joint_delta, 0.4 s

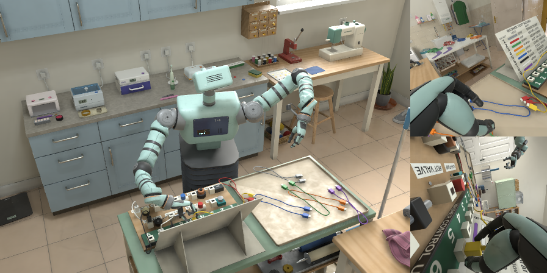R joints 60 39 -14 67 125 -87 -68, 653 -167 62, 47 39 -79, -21 92 32, 15, tips 10 22 104, 13 61 105, 6 37 56. L joints 59 130 -41 120 155 -49 31, 426 332 247, 0 -50 -87, -100 0 0, 15, tips 12 -20 104, 13 -59 105, 6 -36 62. Torso joints 184. Base. Camera 1917 -264 1320, -83 11 -55, 14 99 -2

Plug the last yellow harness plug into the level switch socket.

R500502500502502499502501t503498500i499498500m500499506 L499502499501498503503501t500500500i500500500m500500499 B500500500
